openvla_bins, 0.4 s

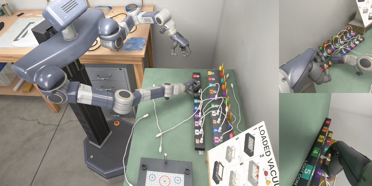R 371 -4 1261, 89 45 8, 34 -76 55, 1, tips 19 35 106, 19 56 108, 7 45 62, -10 43 56, -22 42 51. L 230 -204 1183, 1 82 57, -93 -20 31, 17, tips 17 -25 107, 17 -69 107, 7 -44 74, -10 -40 66, -21 -39 59. Base. Camera 1032, -11 -66 -74

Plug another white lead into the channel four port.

128 127 131 128 128 128 0 129 135 124 129 122 123 128 128 128 128 128 128 128 128 128 128 128 128 128 128 128 46 128 128 128 128 128 128 128 128 128 128 128 128 128 128 128 128 128 128
